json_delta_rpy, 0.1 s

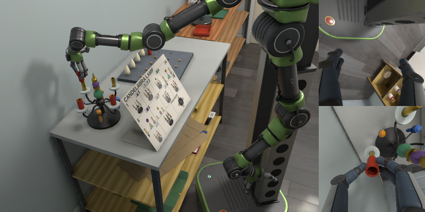R 799 -338 1022, 0 0 -100, -63 78 0, 19, tips 0 -19 145, 12 17 146, -12 17 146. L 20 222 594, -39 0 -92, -92 0 39, 126, tips 0 75 145, 12 -74 147, -12 -74 147. Base. Camera 560 1006 1810, -9 -78 -62, -98 17 -7

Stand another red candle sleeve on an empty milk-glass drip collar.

{"right": {"position": {"x": 0.1, "y": -0.1, "z": -3.0}, "rotation": {"roll": -0.1, "pitch": -0.1, "yaw": 0.0}, "grip": 0.03}}
